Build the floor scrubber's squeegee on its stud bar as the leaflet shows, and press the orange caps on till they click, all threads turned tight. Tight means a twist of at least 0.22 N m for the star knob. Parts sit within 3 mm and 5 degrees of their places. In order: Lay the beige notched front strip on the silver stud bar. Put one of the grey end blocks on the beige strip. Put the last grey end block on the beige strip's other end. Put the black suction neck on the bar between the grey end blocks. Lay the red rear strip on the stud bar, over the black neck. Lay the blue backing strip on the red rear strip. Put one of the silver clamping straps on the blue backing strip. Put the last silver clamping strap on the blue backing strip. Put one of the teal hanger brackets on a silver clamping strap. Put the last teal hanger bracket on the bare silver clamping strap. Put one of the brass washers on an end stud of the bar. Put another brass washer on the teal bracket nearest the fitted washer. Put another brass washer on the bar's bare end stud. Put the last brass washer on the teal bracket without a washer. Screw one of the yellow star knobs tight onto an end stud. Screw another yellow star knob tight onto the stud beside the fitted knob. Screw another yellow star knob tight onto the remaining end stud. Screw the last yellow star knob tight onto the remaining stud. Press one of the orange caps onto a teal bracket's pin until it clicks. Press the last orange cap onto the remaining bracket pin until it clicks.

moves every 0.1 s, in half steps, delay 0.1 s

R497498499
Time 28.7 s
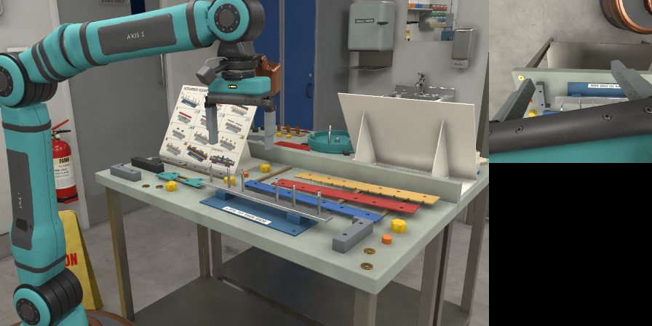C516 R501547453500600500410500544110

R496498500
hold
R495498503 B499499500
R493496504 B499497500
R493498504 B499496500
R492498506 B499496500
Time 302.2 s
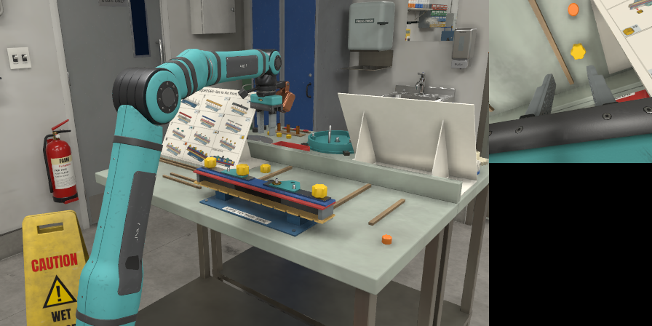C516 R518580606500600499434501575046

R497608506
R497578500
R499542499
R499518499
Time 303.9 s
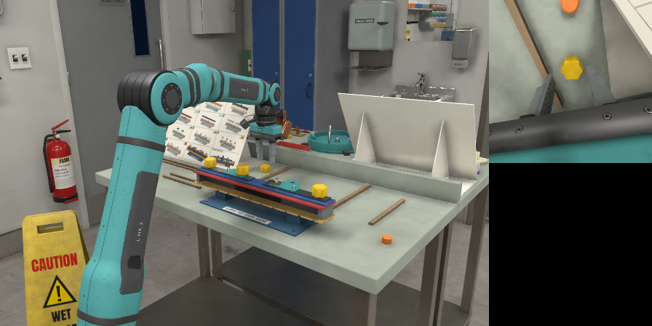C516 R517603608500600500428500570046

R499542499
R499534499
R499522499
hold
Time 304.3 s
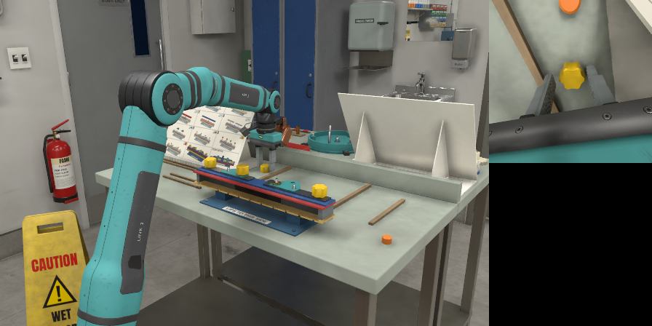C516 R517609608500600500428500570046

hold
hold
R500498497500500500460
R500498497500500500460
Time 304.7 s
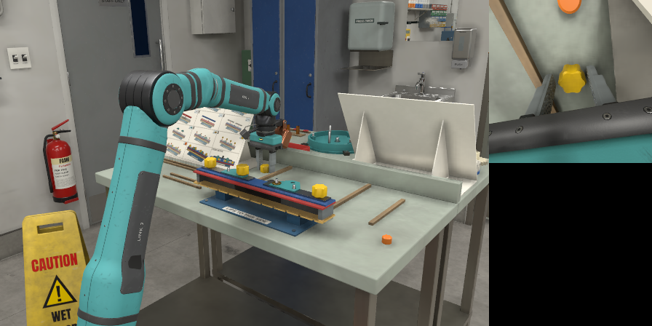C516 R517611609500600500428500570046

R499498499500500500460
R499498499499500499490
R499498499499500499490
R499498499500500500490
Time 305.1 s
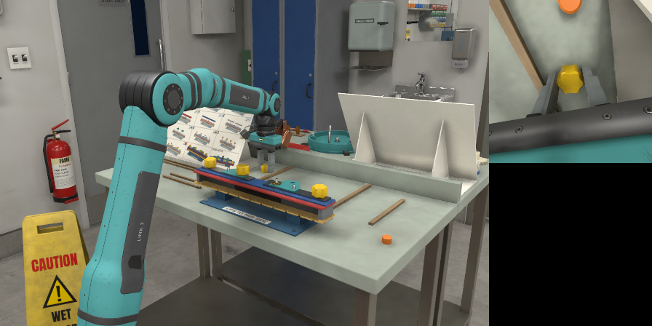C516 R517611608500600500428500570035

hold
hold
hold
hold
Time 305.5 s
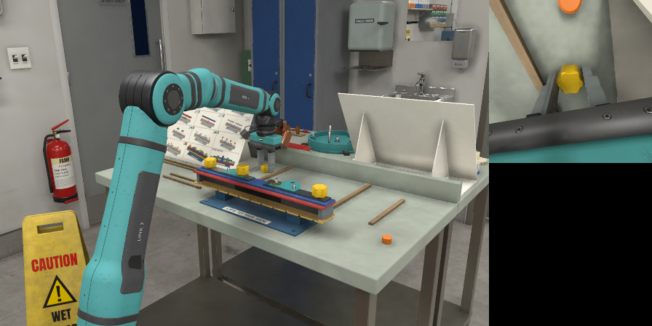C516 R517611608500600500428500570035

hold
R499474499
R499446499
R499404496501498499500
R500374492501494499500
R500354486500490500500
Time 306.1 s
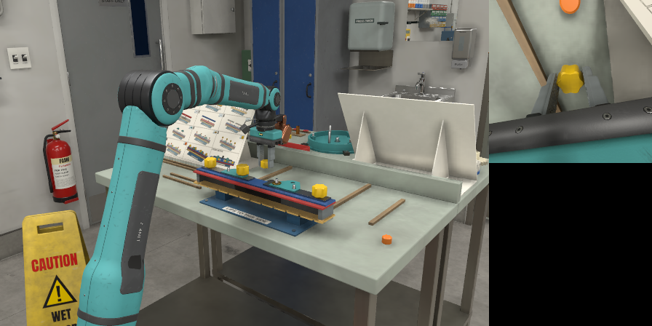C516 R517604608500600500428500569035

R501346480500484500500
R500344470500474500500
R500346455500462500500
R503360431500442500500
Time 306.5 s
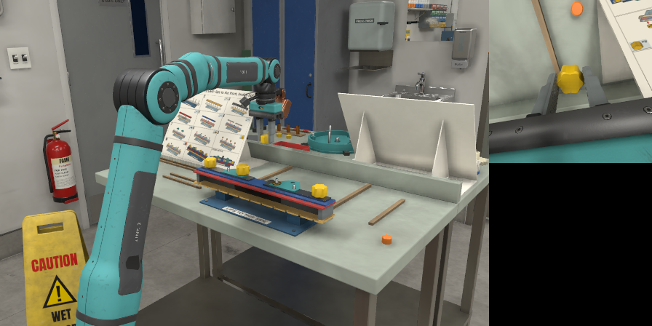C516 R518581606500600500423500563035

R505382408500422500500
R504422387498406501500
R504456375498396501500
R504484369498390501500
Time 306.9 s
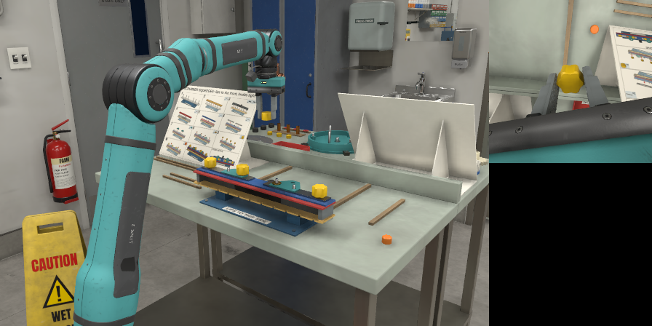C516 R518560593500600501404500529035

R505494370500386500500
R506496368500386500500
R505496367500386498500
R504498368500386500500
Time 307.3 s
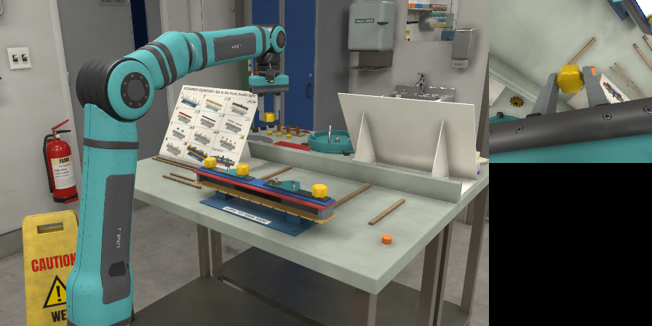C516 R519559572500600500406500467035

R506498369498386499500
R506498368498386499500
R505498367499386499500
R504500368500386500500
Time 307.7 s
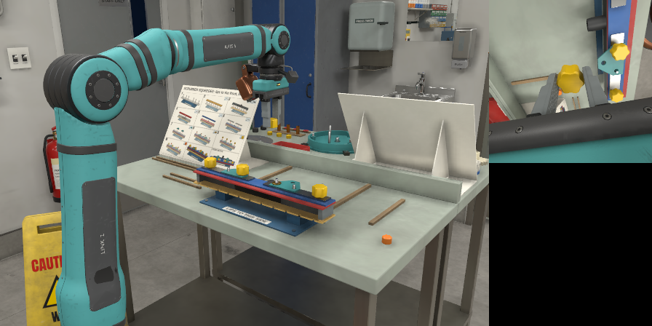C516 R521559550500600501445500417035

R504506369498388501500
R505530372498390499500
R504558379498398498500
R503588406498420498500
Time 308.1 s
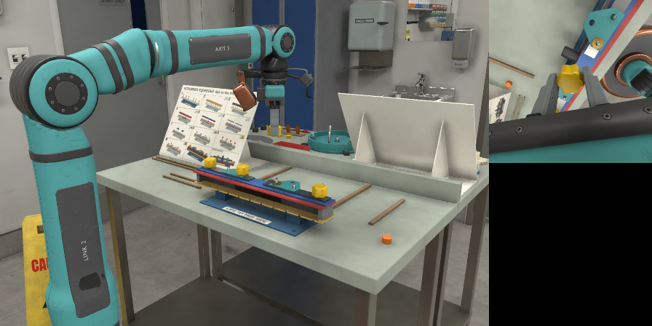C516 R522560529499600501506501400035

R501604437498446500500
R500596468498472499500
R499574487
R498540495
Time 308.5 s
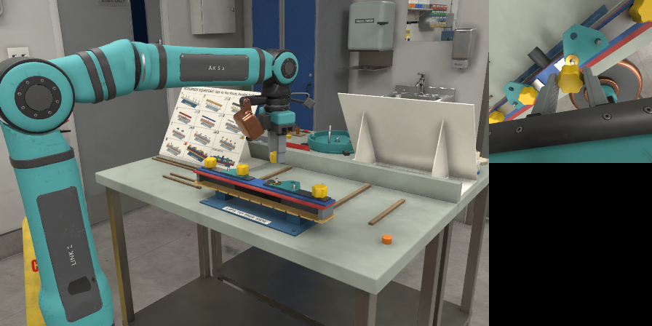C516 R522576517500600500542500409035

hold
hold
hold
hold
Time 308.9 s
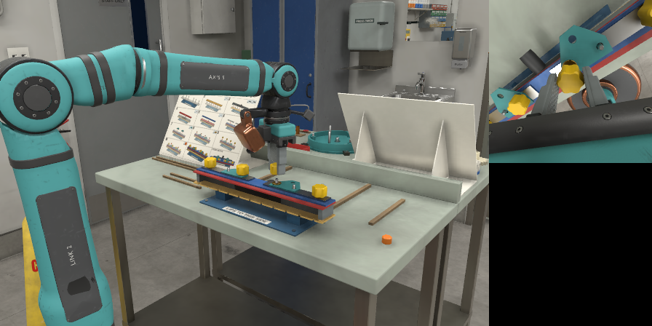C516 R522581516500600500543500410035

R498508499
R498516499
R498522499
R498520499
R498516499
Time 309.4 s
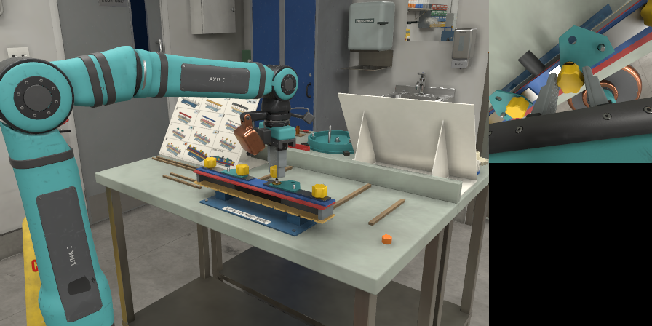C516 R522583516500600500543500410035

R498514499
hold
hold
hold
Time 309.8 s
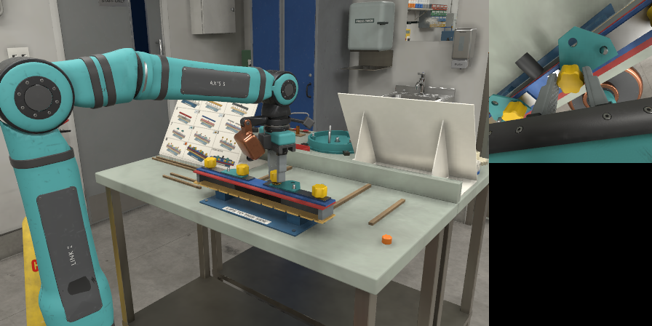C516 R522586516500600500543500410035

R498498499500546500500
R498498499500592500500
R498498499500630500500
R499498498500642500500
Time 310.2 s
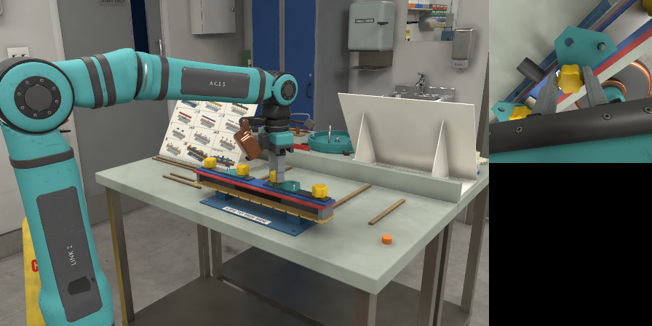C516 R522586516500600500533500406035

R498498498500646500500
R498498498500648500500
R499498498500648500500
R499498498500648500500
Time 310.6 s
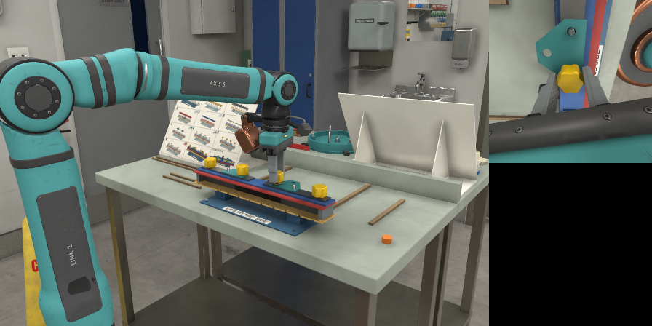C516 R522586516500600500446500416035

R499498499500646500500
R498498499500646500500
R499498497500646500500
R498498498500648500500
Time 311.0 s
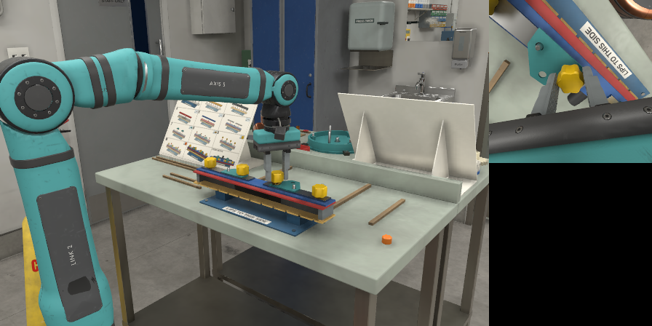C516 R522586516500600500401500483035

R498498498500648500500
R498498499500648500500
R499498498500646500500
R499498498500646500500
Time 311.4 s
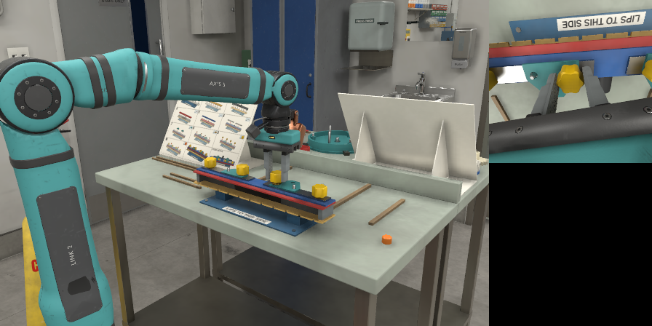C516 R522586516500600500421500562035

R498498499500646500500
R498498499500648500500
R499498498500648500500
R498498498498648500500
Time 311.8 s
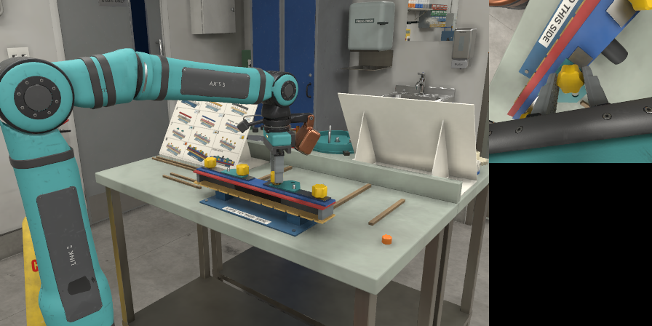C516 R522586516500600500493500600035

R498498498498648500500
R497498499500646500500
R499498498500646500500
R499498499499646501500
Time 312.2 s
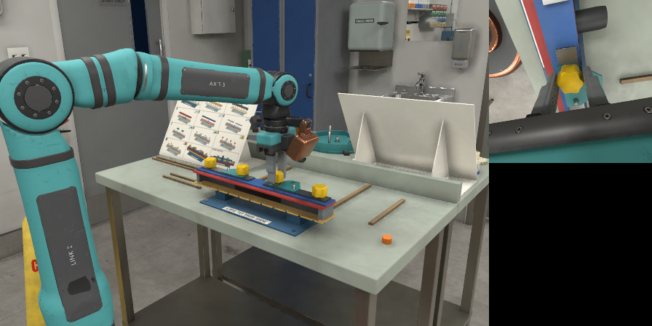C516 R522586516500600500569500572035

R498496499499648502500
R498496499500648500500
R498496500500648500500
R498496498500640500500
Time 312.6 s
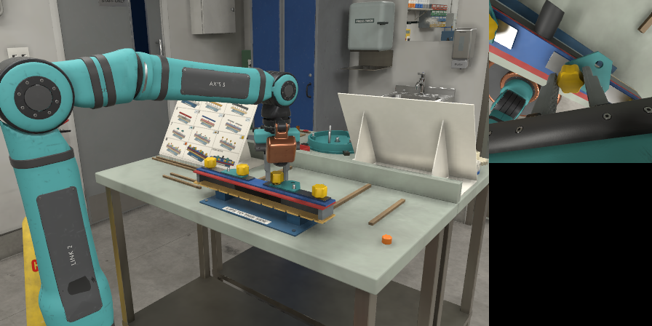C516 R522586516500600500600500497035

R498496499500600500500
R499496498500556500500
hold
R499496498
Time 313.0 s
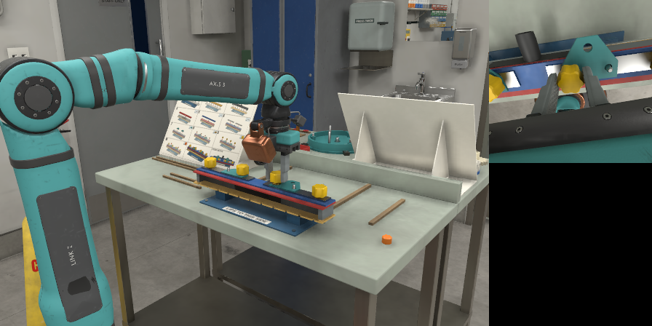C516 R522587516500600500579500439035

hold
hold
R499496498500502500510
hold
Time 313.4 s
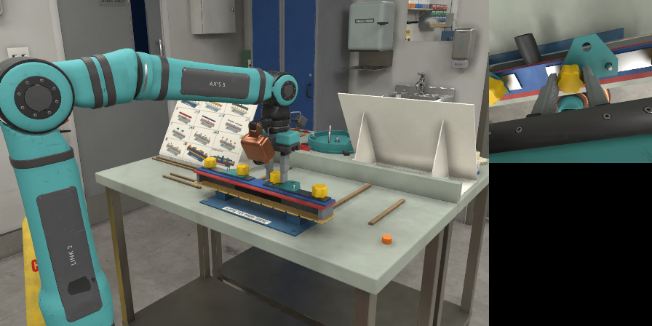C516 R522587516500600500578500437035

hold
hold
R497498500500474500500
R497498500500430500500
R497498500500388500500
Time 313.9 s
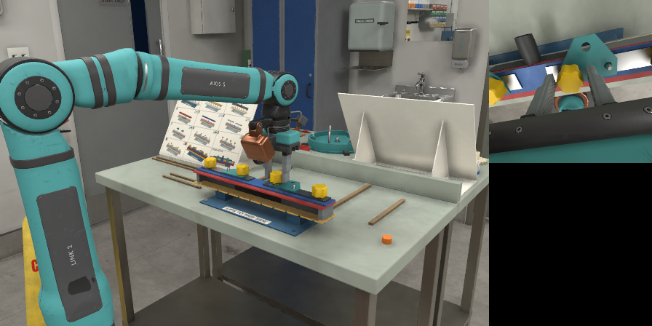C516 R522586516500600500577500436045

R499498498500364500500
R499498498500356500500
R498498498500354500500
R498498498500354500500
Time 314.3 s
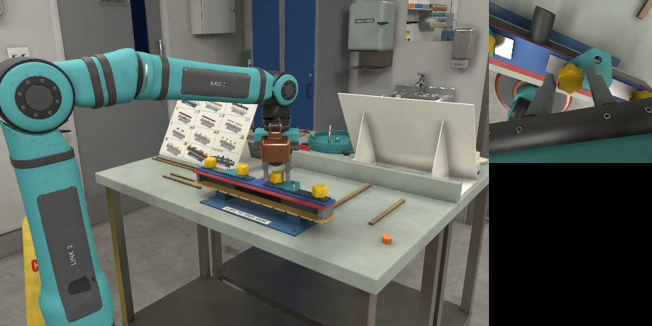C516 R522586516500600500600500501045

R497498497500354500500
R498498499500354500500
R498498499500354500500
R499498499501354499500
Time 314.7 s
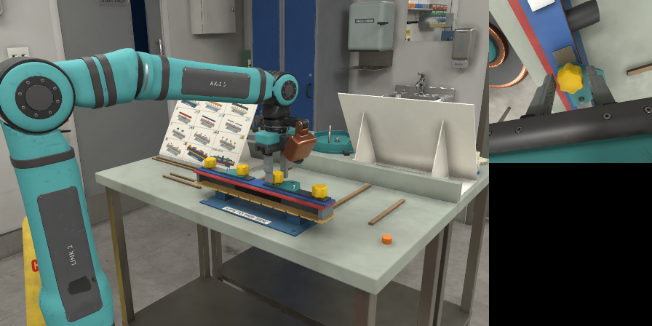C516 R522586516500600499574501567045

R499498498502354499500
R497498499502354499500
R498498498500354500500
R498498500500352500500
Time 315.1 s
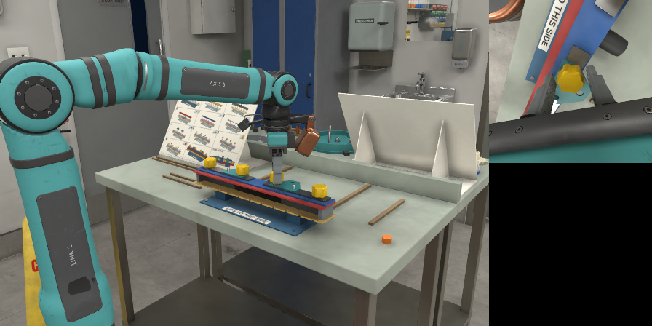C516 R522586516500600500490500599045

R498498499500352500500
R498496499500354500500
R499496499500354500500
R499498498500354500500
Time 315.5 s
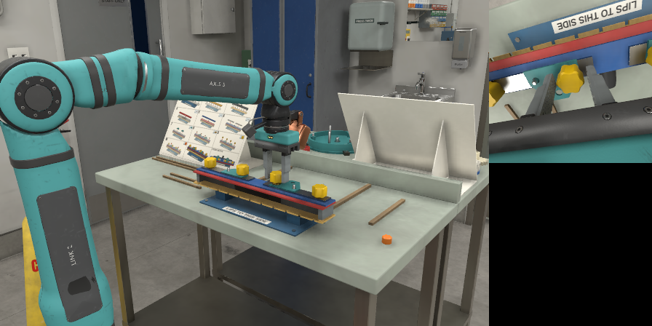C516 R522586516500600500419500559045

R499498498500354500500
R498498498500354502500
R498498498500354502500
R498498500500354500500
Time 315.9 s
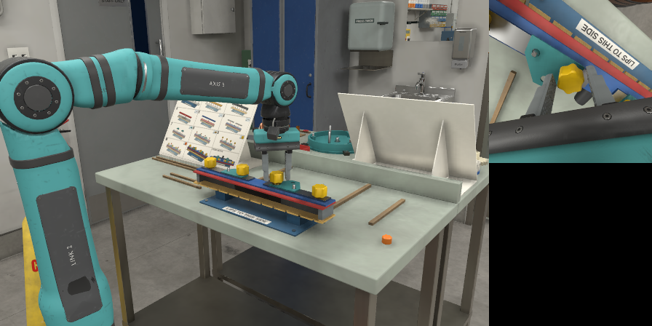C516 R522586516501600500402501481045

R498498499500354500500
R498498499500352500500
R499498499500352500500
R499498498500352500500
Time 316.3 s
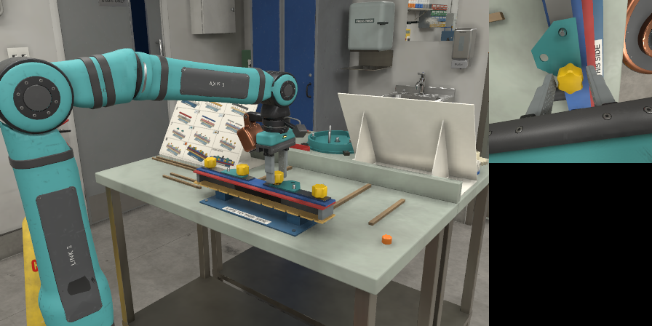C516 R522586516500600500448500415045

R497498499500354500500
R498496498500380500500
R498498500500424500500
R498498499500464500500
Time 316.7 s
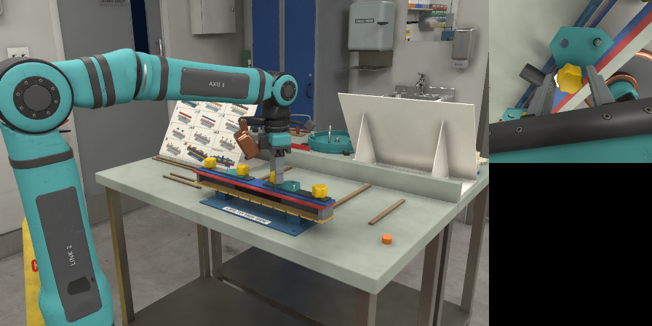C516 R522586516500600501526501404045

R498498499
R498498499500498500460
R499498497500500500460
R498498499500502500465
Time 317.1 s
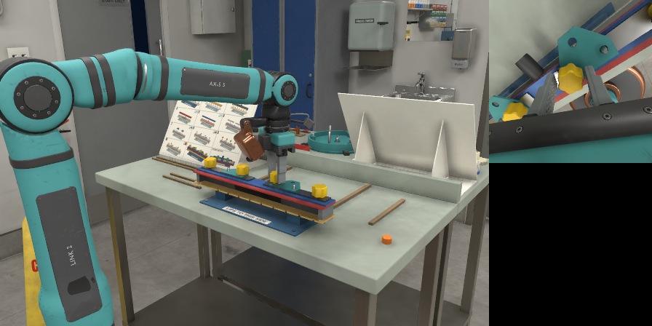C516 R522586516500600501541501409035

hold
R498498499500526500500
R498498499500570500500
R498498499500610500500
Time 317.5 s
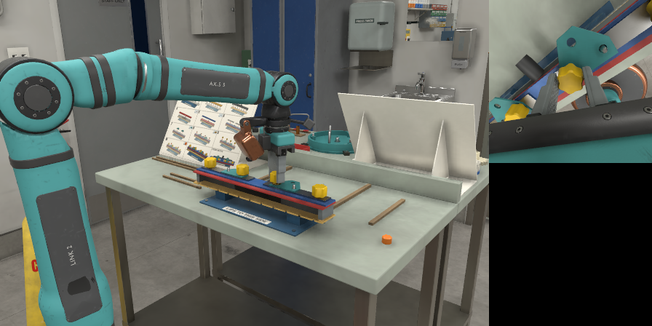C516 R522586516500600501535501406035

R499498498500636500500
R498498498500644500500
R498498498500646500500
R499498498500646500500
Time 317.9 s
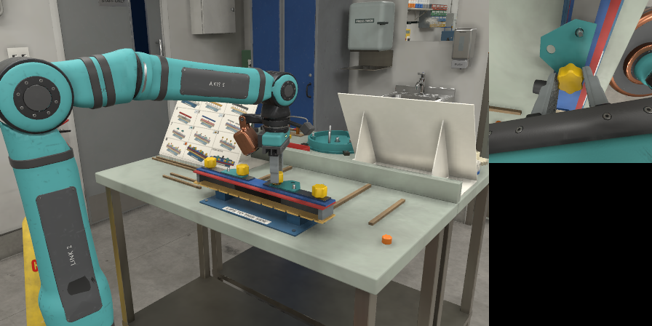C516 R522586516500600500462500407035

R499498498500648500500
R499496498500648500500
R498496499500648500500
R499496497500646500500
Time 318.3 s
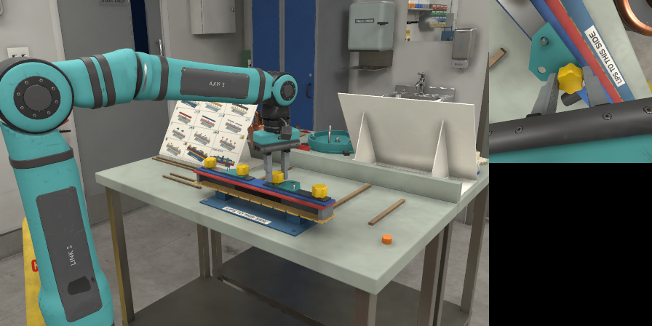C516 R522586516500600500406500466035

R499496498500648500500
R498496498500648500500
R498496498500648500500
R497496499500646500500
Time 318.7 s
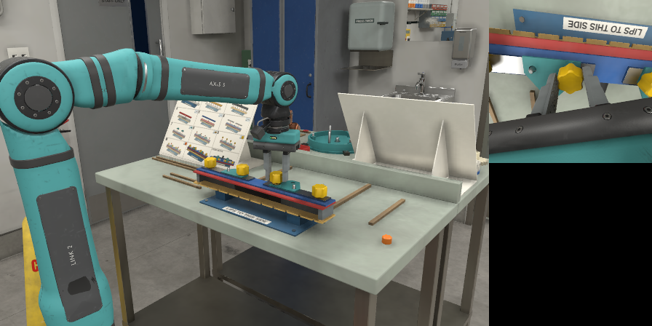C516 R522587516500600500407500537035

R499496498500646500500
R499496499500646500500
R498496499500648500500
R498496499500648500500
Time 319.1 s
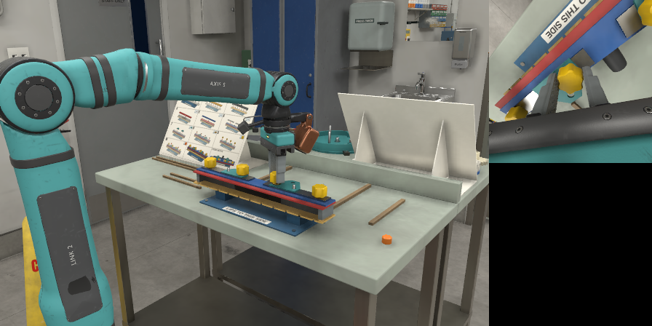C516 R522587516500600500475500597035

R498496498500648500500
R498496498500648500500
R498496499500648500500
R497496499500648500500
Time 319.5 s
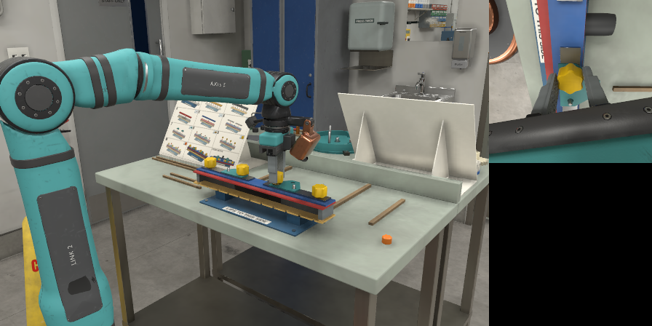C516 R522587516500600500555500583035

R499496498500646500500
R498496499500646500500
R498496499500646500500
R498496499500648500500
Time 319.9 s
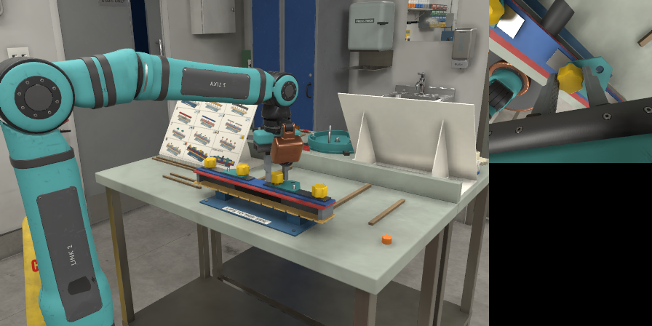C516 R522587516500600500599500515035

R498496498500648500500
R498496498500622500500
R497496499500578500500
hold
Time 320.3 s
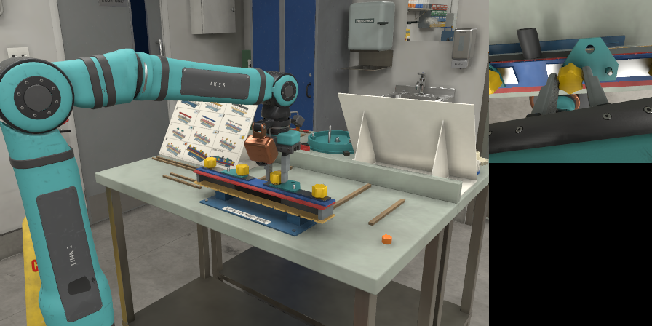C516 R522587516500600500581500442035

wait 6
R497494500
hold
hold
R497494500500500500510
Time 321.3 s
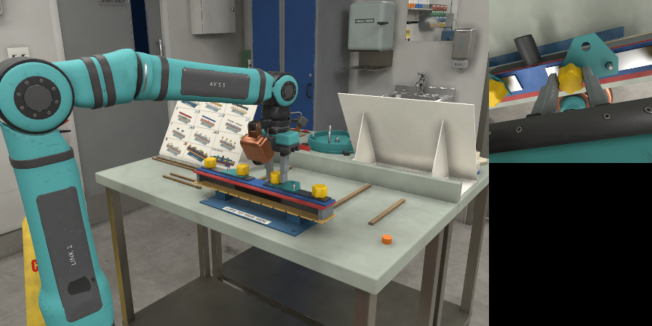C516 R522587516500600500576500435035

R497494500500500500509
hold
hold
R499498498500476500500
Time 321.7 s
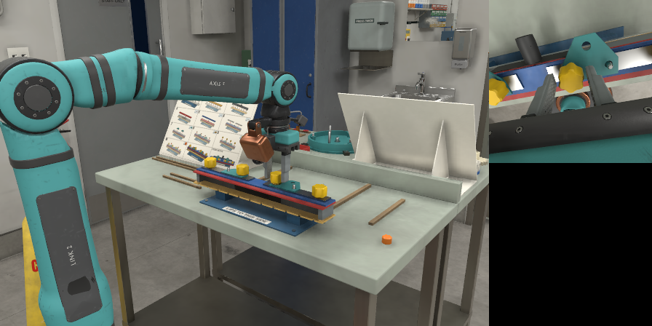C516 R522586516500600500576500435044

R497498497500432500500
R497498497500388500500
R499498498500364500500
R497498499500356500500
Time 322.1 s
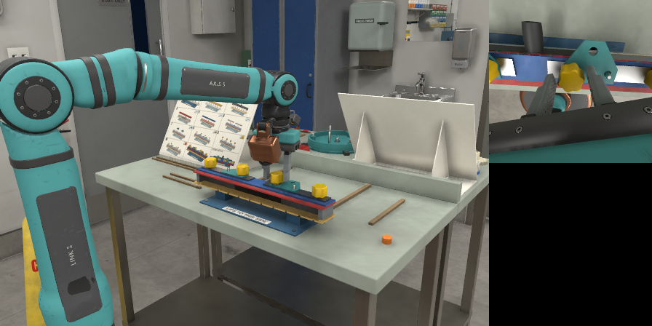C516 R522586516500600500595500469044

R498498500500354500500
R498498498500352500500
R498498498500352498500
R499498497501352498500
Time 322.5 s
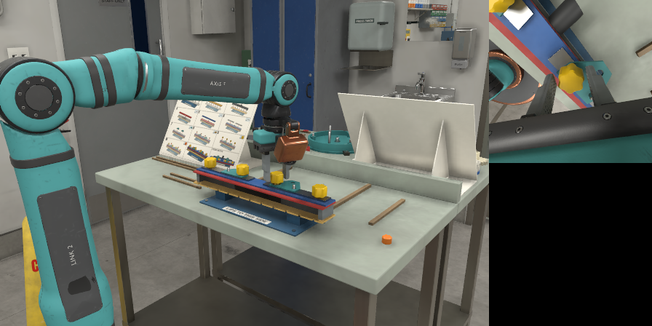C516 R522586516499600500587501549044

R498498499501352498500
R497498500500352500500
R497498499500354500500
R497498499500354500500
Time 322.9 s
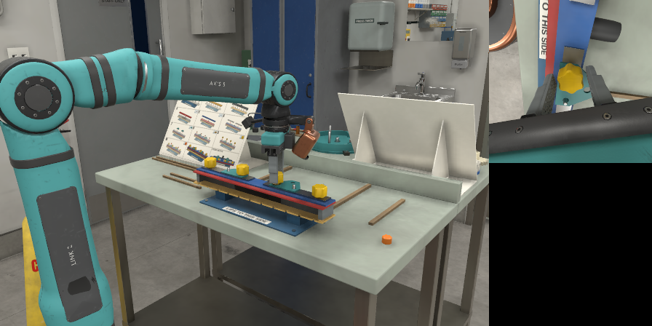C516 R522586516500600500522500598044

R498496498500354500500
R498496498500352500500
R498498499502352501500
R498498499502352501500
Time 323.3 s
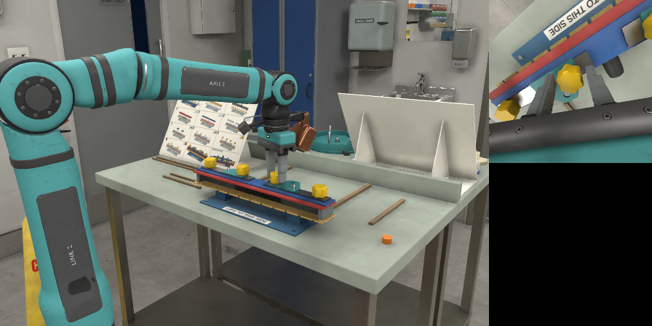C516 R522586516500600499443501582044

R498498499502354501500
R499498498500354500500
R499498498500354500500
R498498499500352500500
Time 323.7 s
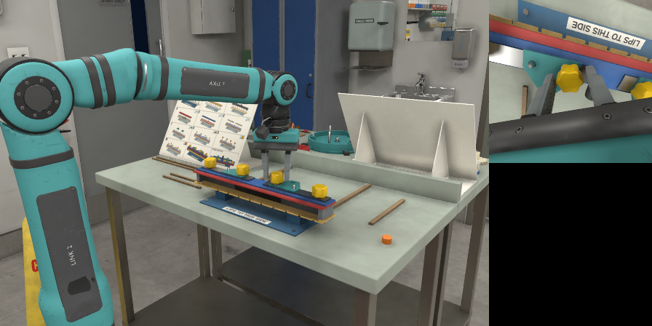C516 R522586516500600500401500513044

R498498498500352500500
R498498500500352500500
R498498499500352500500
R498498499500352500500
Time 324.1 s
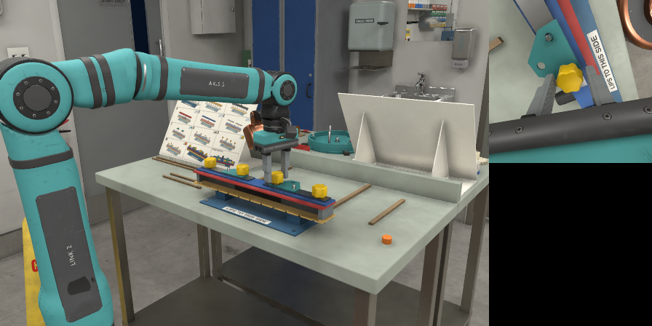C516 R522586516500600500424500435044

R499498499500354500500
R499496498500354500500
R500496500500354500500
R498498500500378500500
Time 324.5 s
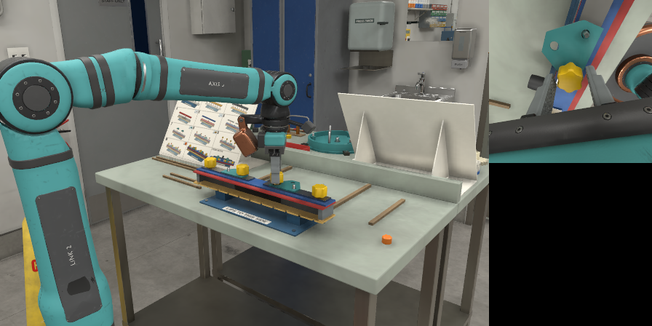C516 R522586516500600500498500400044

R498498500500422500500
hold
hold
R499498497500498500460
